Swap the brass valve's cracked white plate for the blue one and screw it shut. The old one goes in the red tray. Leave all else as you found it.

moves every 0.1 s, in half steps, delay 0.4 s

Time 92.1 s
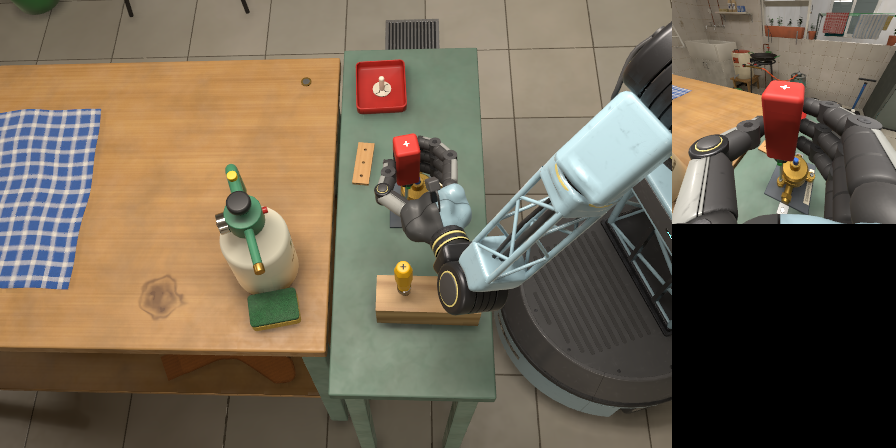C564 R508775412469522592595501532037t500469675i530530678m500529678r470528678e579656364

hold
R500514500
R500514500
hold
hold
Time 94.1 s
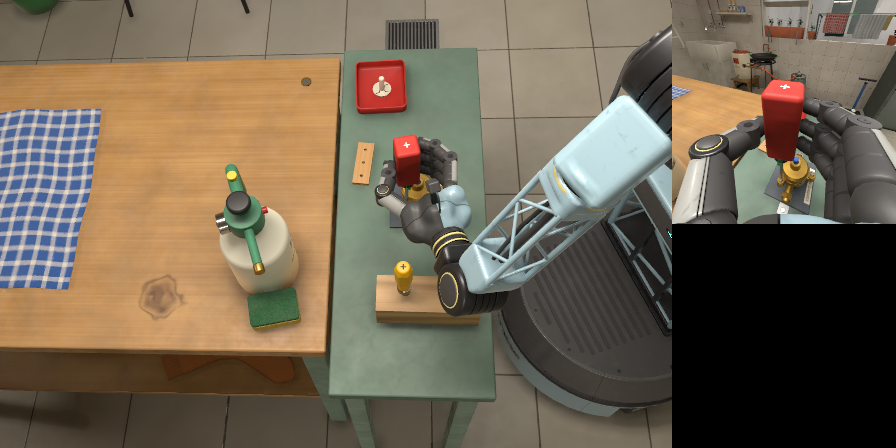C564 R508776412469522592595501532037t500469675i530530678m500529678r470528678e579657364

hold
R499512503497500499500
hold
hold
hold
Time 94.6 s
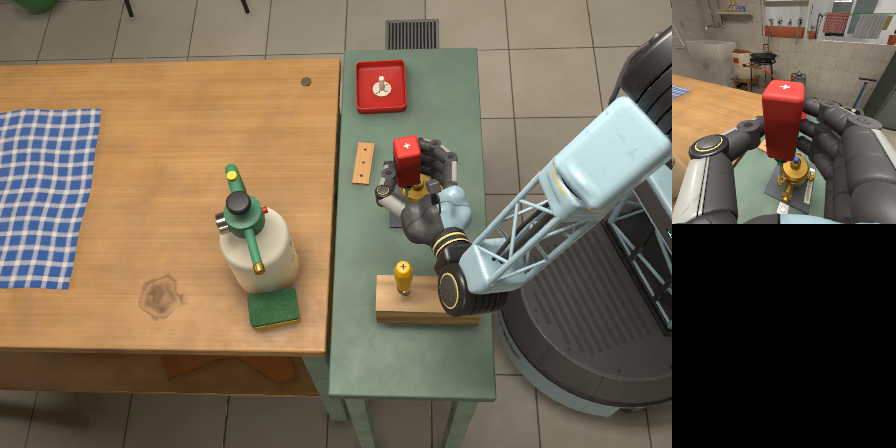C564 R508776412468522592595501532036t500469675i530530678m500529678r470529678e579657363

R503502501499500498500
R503494501499498498500
R503480501498498501500
R500466506498498501500m500484495r500484495
R496462525500502500500
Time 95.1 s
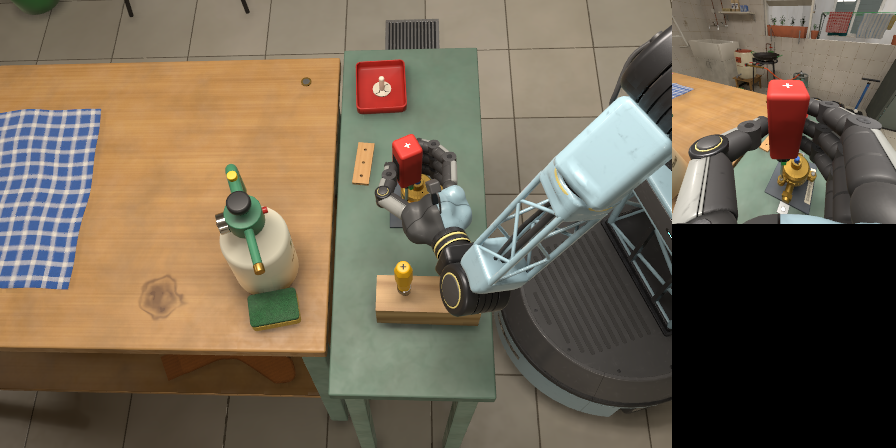C564 R508776412467522592594501534035t500471674i530529678m500530678r470530679e579656364

R490480544500506500500
R492494562502508499500
R504496571
R510496558500502500500
R510496535
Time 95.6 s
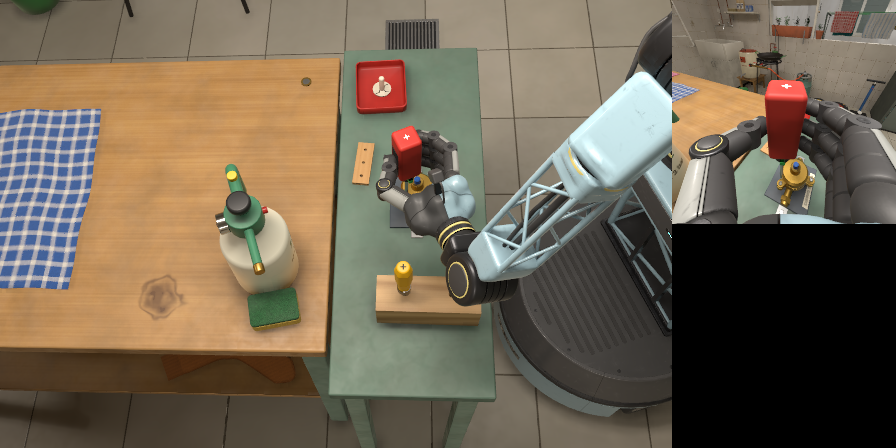C564 R507771416465523591593501536036t500470674i530529678m500529678r470529678e582652369

R506496517
R506498511
hold
R501500502
hold
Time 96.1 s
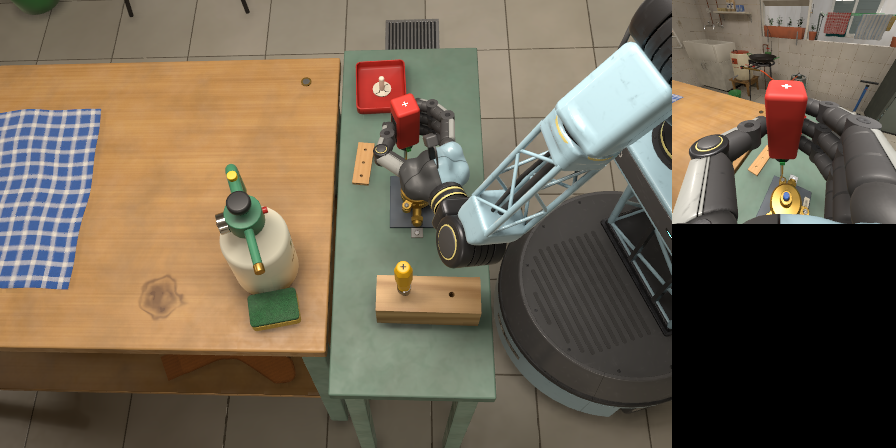C564 R508770430468523592594500533036t500470674i530529678m500529678r470529678e581650374

hold
R500498500
hold
hold
hold
R499512498
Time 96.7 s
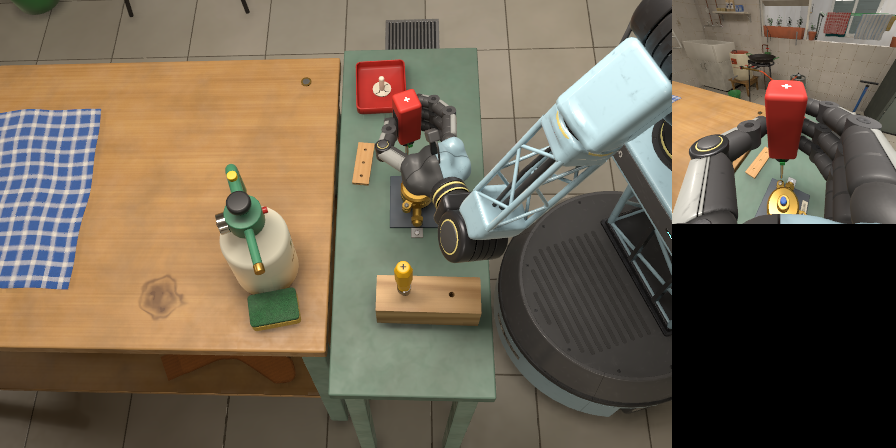C564 R508769431468523592594500533036t500470674i530529678m500529678r470529678e581650375

R499522496
R499524496
R501520497
R502520499
R500518500t500526491m500485496
hold
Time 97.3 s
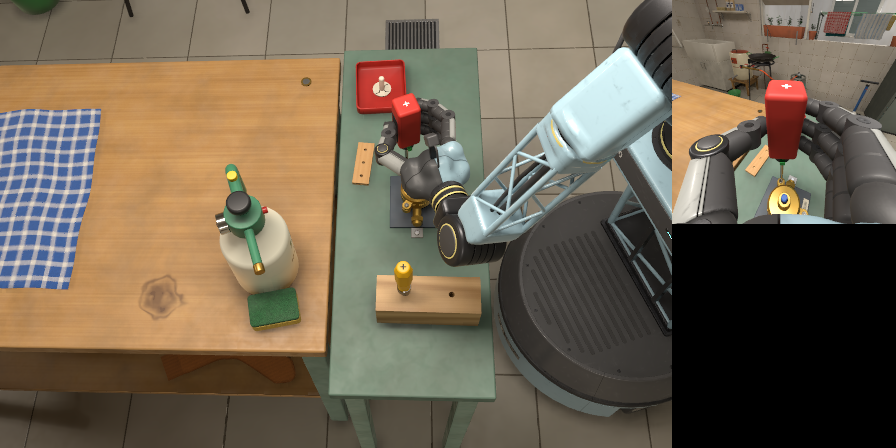C564 R508773430468523592594500533036t500470674i530529678m500529678r470529678e579652372

hold
hold
R500514500
R498516501
hold
